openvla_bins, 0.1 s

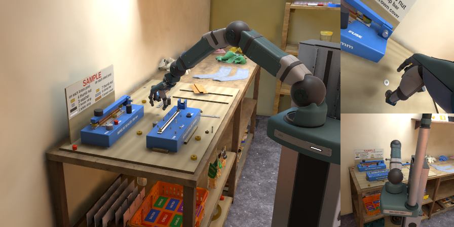R -59 -35 1827, -1 93 37, -72 -26 64, 42, tips 15 8 120, 15 86 123, 7 44 74. Base. Camera 701, 1 -93 -37

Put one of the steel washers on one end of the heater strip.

128 131 129 128 128 128 75 128 130 127 128 126 128 128 128 128 128 128 128
